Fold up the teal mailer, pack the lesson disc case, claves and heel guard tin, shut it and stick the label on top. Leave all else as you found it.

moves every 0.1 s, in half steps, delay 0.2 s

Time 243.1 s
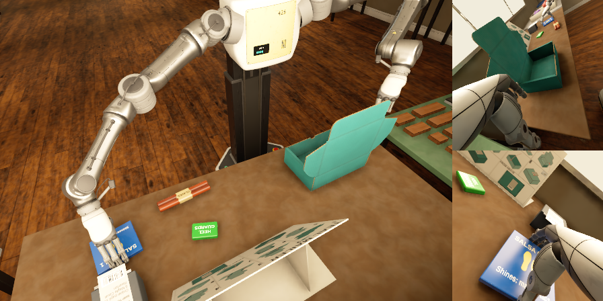C544 R396696346502600496555496416104t508481628i525618630m507618634r488618629e417611437 L637665462500600500556500583059t510500634i516397635m507453580r489456572e682572553

Rt499512503
Rt499511502
Rt499511502r500495501
R503494503t499511502
R503480503t498511502
R503460503t498510502m500487502
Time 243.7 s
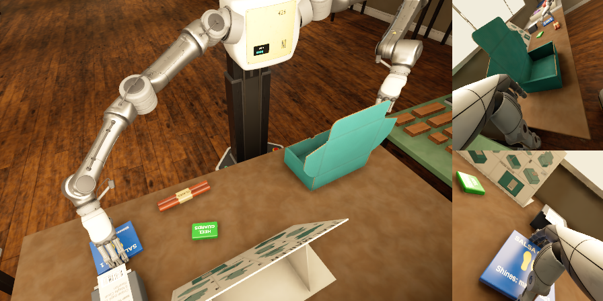C544 R396696346502600496555496416104t508482628i525618631m507618634r489618629e417612436 L637665462500600500556500583059t510500634i516397635m507453580r489456572e682572553

R506442507t498510502
R520436514500494500500t498510502e461438528
R547444526500488500500t498510502e458432532
R574460536500482500500t498510502e461438536
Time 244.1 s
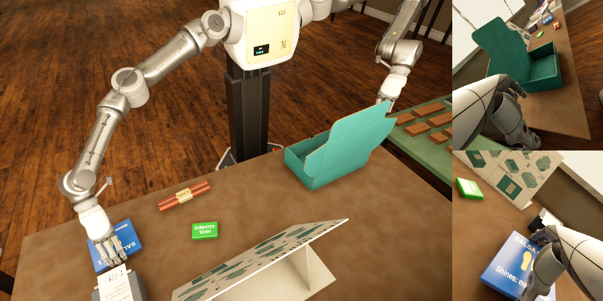C544 R397690346502600497555496416104t508482628i525618631m507618634r488618629e411605440 L637665462500600500556500583059t510500634i516397635m507453580r489456572e682572553

R589476545500478498500t498510502e469444532
R595482547500476498500t498509502
R598486549500476498500t498509502
R600486548500476498500t497509502
